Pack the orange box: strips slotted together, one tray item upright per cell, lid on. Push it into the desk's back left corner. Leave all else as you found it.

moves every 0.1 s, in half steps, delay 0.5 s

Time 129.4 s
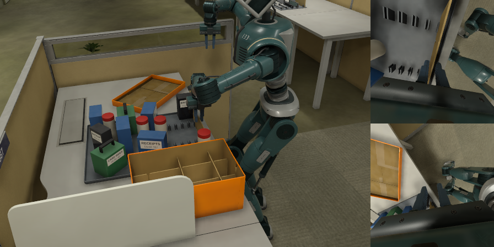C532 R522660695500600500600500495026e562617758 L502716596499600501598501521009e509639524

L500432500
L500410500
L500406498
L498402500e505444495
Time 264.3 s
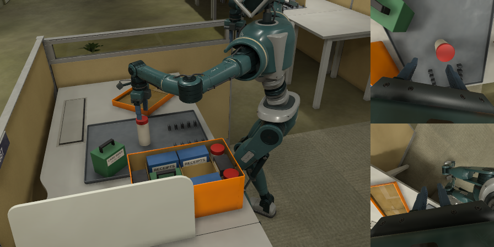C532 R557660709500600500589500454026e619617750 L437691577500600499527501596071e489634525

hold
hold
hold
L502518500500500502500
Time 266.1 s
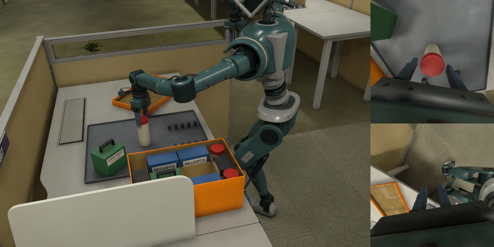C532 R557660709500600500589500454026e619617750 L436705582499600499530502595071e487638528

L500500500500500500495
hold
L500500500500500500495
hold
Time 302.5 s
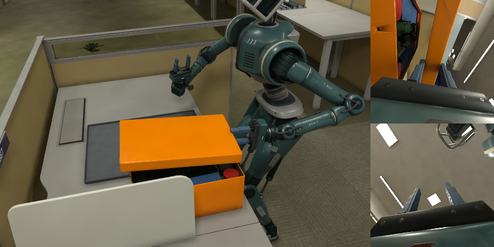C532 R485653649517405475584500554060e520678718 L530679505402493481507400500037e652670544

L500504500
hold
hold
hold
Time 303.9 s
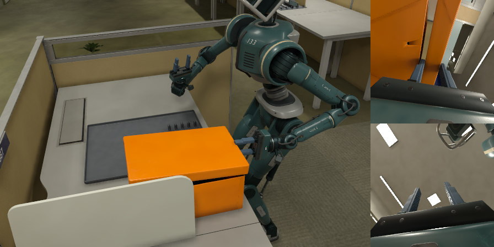C532 R485653649517405475584500554060e520678718 L532690504403492476507400502037e650675549

L495524497501500496500
L495520497501500494500
L495524497502500490500
L496510499501500496500
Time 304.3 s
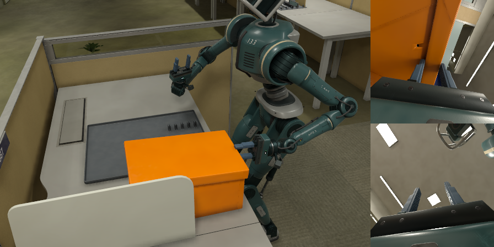C532 R485653649517405475584500554060e520678718 L532695503403493476507400502037e649677550

hold
hold
hold
hold
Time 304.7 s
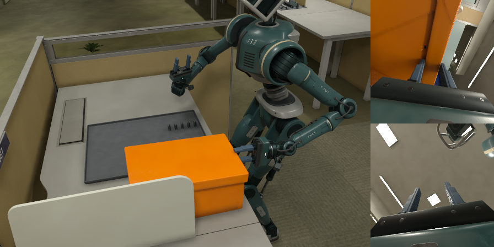C532 R485653649517405475584500554060e520678718 L532698503403496476504400501037e648677549

hold
L500500500
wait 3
L500500500500500500519
hold
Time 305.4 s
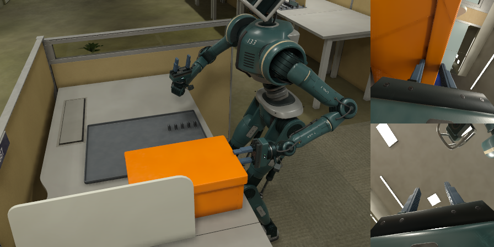C532 R485653649517405475584500554060e520678718 L531700503403499476501400501037e648677548

hold
hold
L504502501
L523500506
L537500509506500499506
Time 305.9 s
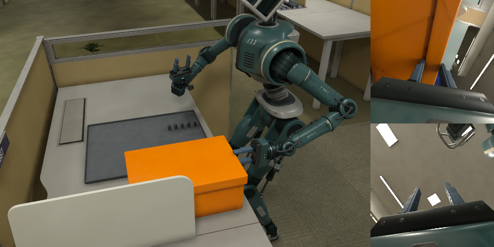C532 R485653649517405475584500554060e520678718 L531700503403498476502400500040e648677548

L529506507524498504500
L516510504543498508513
L506516501565498514500
L502520500581496515515
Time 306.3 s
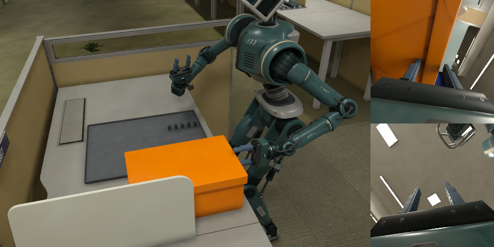C532 R485653649517405475584500554060e520678718 L532700503403499476501400500056e650675550

L500522500591496516500
L500522500594496519516
L500522500594496519500
L500522500591496516513
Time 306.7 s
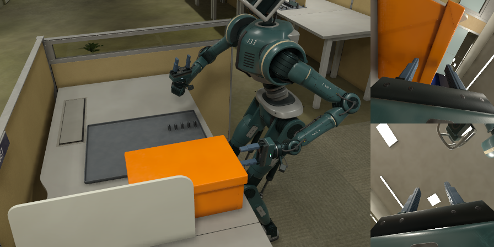C532 R485653649517405475584500554060e520678718 L538701505403500475504402483071e652672551

L500520502581498513500
L498516501567498512503
L488508497541498508500
L483504496521498505500
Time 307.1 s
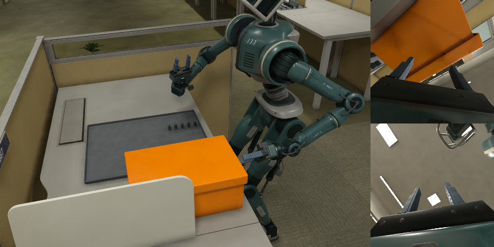C532 R485653649517405475584500554060e520678718 L538706505404506474518440422098e653668543

L486502497
L494502499502500500500
hold
hold
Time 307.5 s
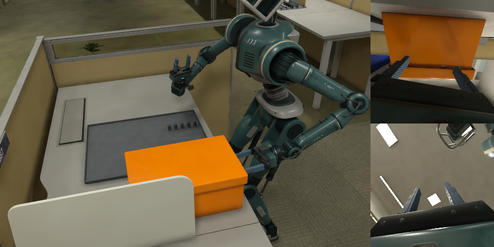C532 R485653649517405475584500554060e520678718 L538710505403511477523493403109e652665535

L500500500500500500500
hold
hold
L484496496
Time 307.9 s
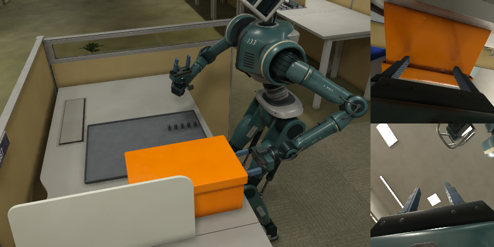C532 R485653649517405475584500554060e520678718 L535710504403511477523499403109e651666534

L473492493
L471494493
L475498494
L473500491
L466500488
L453500482
L440500475
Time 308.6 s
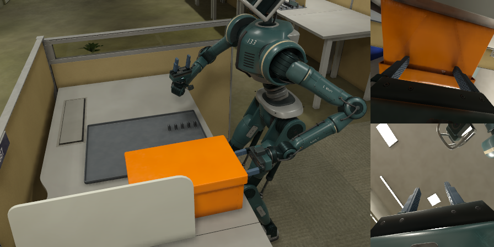C532 R485653649517405475584500554060e520678718 L532710503403511477523499403109e649669533

L433498471
L433498469
L433498469
L433498469
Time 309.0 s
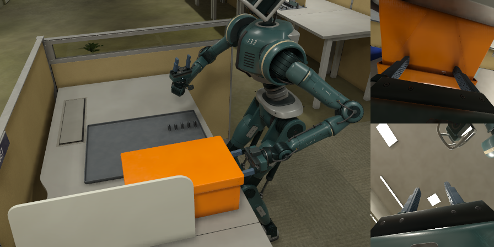C532 R485653649517405475584500554060e520678718 L526710502403511477523499403109e645674532

L431498471498498500500
L431498471
L431498469
L433498469
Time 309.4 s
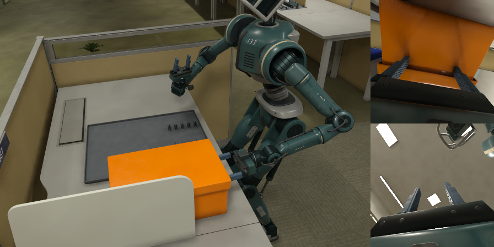C532 R485653649517405475584500554060e520678718 L513710496403511477523499403109e634683527

L433498469
L433498471
L431498471
L431498469
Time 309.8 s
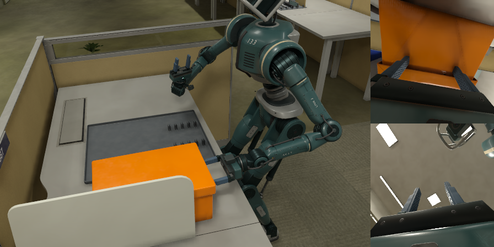C532 R485653649517405475584500554060e520678718 L499710491403511477523498403110e622689523

L433498469
L433498469
L433498469
L433498469
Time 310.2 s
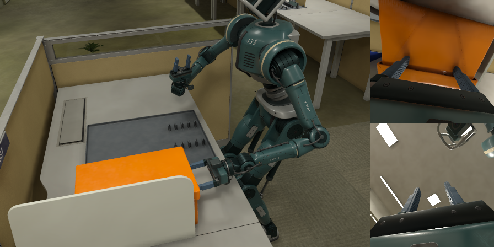C532 R485653649517405475584500554060e520678718 L486710485403511477523498403110e608692517

L433500471
L431500471502498500500
L431500471
L433500469
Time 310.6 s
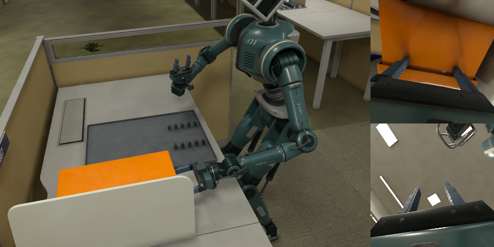C532 R485653649517405475584500554060e520678718 L472710479403511477523498403110e594691511

L433500469
L435500470
L444500474
L460500480
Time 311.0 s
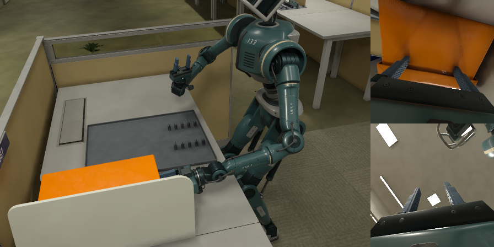C532 R485653649517405475584500554060e520678718 L458710473403511477523498403110e579686506

L476500488
hold
hold
hold
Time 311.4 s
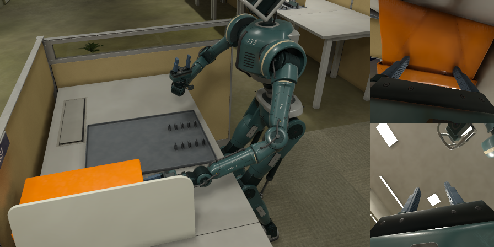C532 R485653649517405475584500554060e520678718 L447710468403511477523498403110e567680503

hold
L493500494
L487500493
L483500492
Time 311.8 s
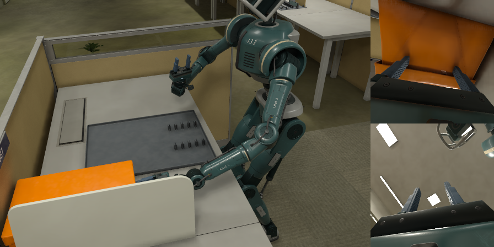C532 R485653649517405475584500554060e520678718 L442710466403511477523498403110e560676503

L481500493
L483500494
L483502494
L483502494
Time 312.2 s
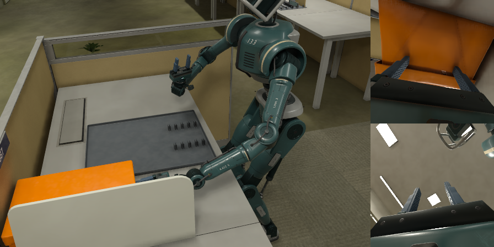C532 R485653649517405475584500554060e520678718 L442710466403511478522498403110e560676503

L483502494
L483502494
L498502500500500500500
L500502498500498500500
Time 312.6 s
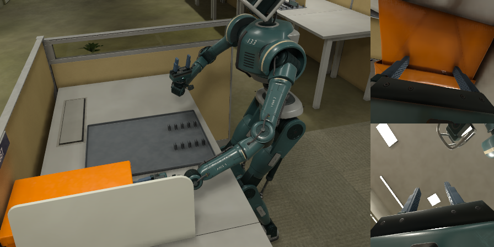C532 R485653649517405475584500554060e520678718 L439710465403511477522498403110e557675504

hold
hold
hold
hold
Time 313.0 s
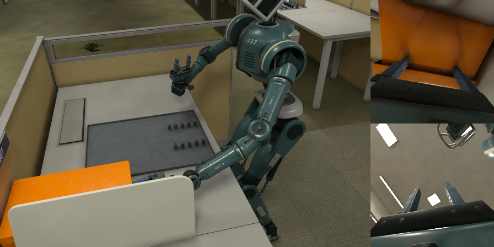C532 R485652650517405475584501554060e520678718 L438710465403511478522498403110e554674504

L526502510500496498500
L556502522
L578500525
L581496530500500502500
L581498530
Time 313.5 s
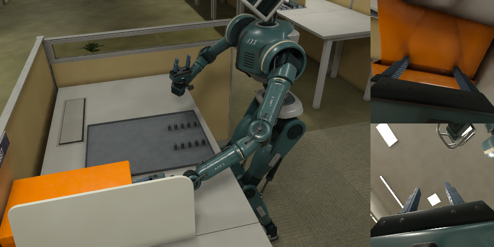C532 R485653649517405475584500554060e520678718 L438710464403511477523498403109e555674504

L577498529
L568498525
L551500519
L528500511
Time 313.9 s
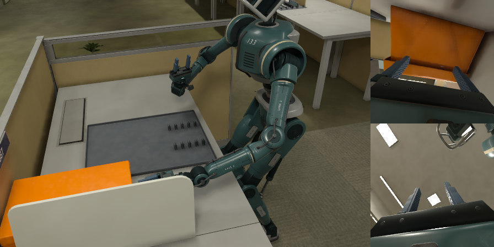C532 R485653649517405475584500554060e520678718 L448710468404512476524498403109e569682504

hold
hold
L498502500500502500500
hold
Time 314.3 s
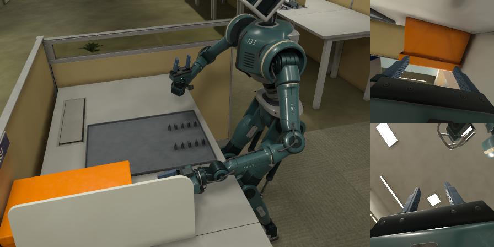C532 R485653649517405475584500554060e520678718 L465709474404512476524498403109e588690509

L500500500
hold
hold
hold
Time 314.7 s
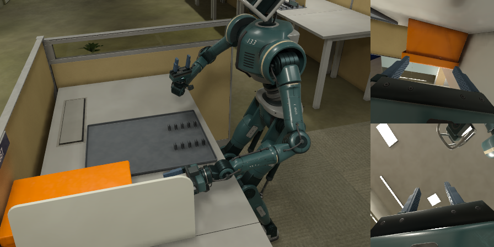C532 R485653649517405475584500554060e520678718 L468709476404511476524498403109e592690510

hold
hold
hold
hold
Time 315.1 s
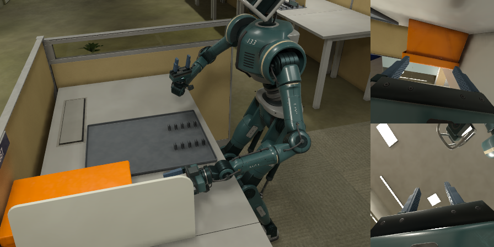C532 R485653649517405475584500554060e520678718 L468710476404511476524498403109e592690510

hold
hold
hold
hold
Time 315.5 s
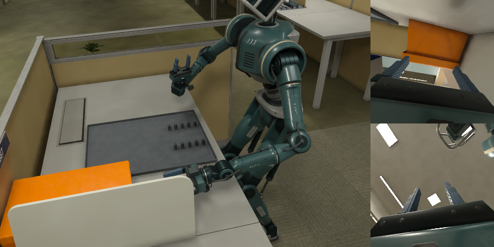C532 R485653649517405475584500554060e520678718 L468710476404511476524498403109e592690510

hold
hold
hold
hold
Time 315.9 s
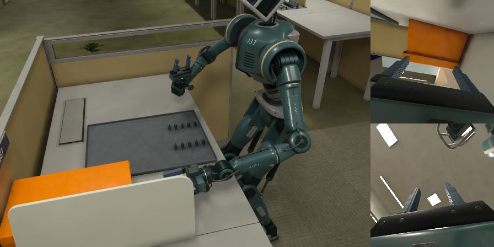C532 R485653649517405475584500554060e520678718 L468710476404511476524498403109e592690510

done
